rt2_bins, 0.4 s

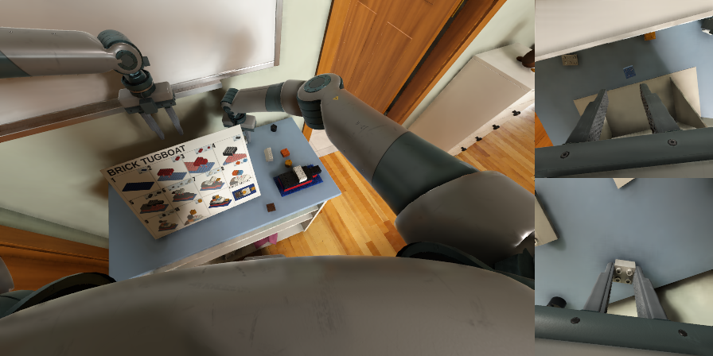R 736 50 20, 20 -6 -98, 29 96 0, 30. L 603 286 227, 0 0 -100, 21 -98 0, 52. Base. Head -5 61. Camera 123 -3 724, 48 -4 -87, -9 -100 0

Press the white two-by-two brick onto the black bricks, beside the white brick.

0 112 112 154 130 129 110 214 128 128 128 128 128 128 151 128 128 128 128 128
